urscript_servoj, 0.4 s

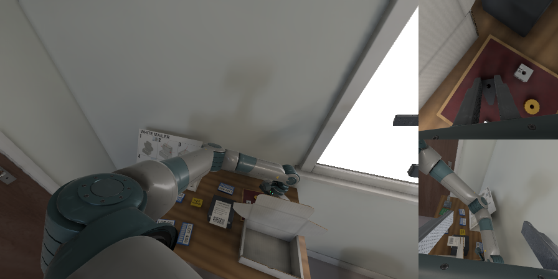R joints 65 30 -24 103 -62 85 -39, 543 -61 600, -18 93 -33, 95 25 19, 128. L joints 59 20 -83 75 -104 96 -143, 548 133 28, -36 12 -93, 31 95 0, 24. Torso joints 893. Base. Camera 119 60 781, 56 55 -62, 70 -71 0
servoj([1.1265, 0.5166, -0.4151, 1.8014, -1.0844, 1.4807, -0.6814]) # right
rq_move(0) # right
servoj([1.0331, 0.3535, -1.4505, 1.3115, -1.8153, 1.6825, -2.4904]) # left
rq_move(208) # left
set_torso([0.893])
set_base([0.000, 0.000, 0.0000])

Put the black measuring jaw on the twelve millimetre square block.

servoj([1.1269, 0.5163, -0.4155, 1.8028, -1.0849, 1.4800, -0.6801]) # right
servoj([1.0570, 0.4168, -1.4104, 1.4121, -1.7626, 1.7255, -2.3665]) # left
rq_move(255) # left
set_base([0.000, 0.000, 0.0001])
